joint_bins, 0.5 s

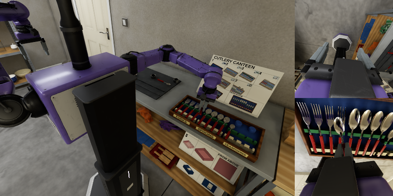R joints 88 91 -85 104 123 -105 -87, -294 -478 948, 0 1 -100, -96 -28 -1, 11. L joints 146 2 41 71 8 -100 69, 523 39 1182, 0 0 -100, 0 -100 0, 94. Torso joints 760. Base. Camera -465 210 1486, 52 -60 -60, -74 -67 3

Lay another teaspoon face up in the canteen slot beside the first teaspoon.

131 158 134 102 120 141 160 0 128 128 128 127 128 128 128 255 128 128 128 128
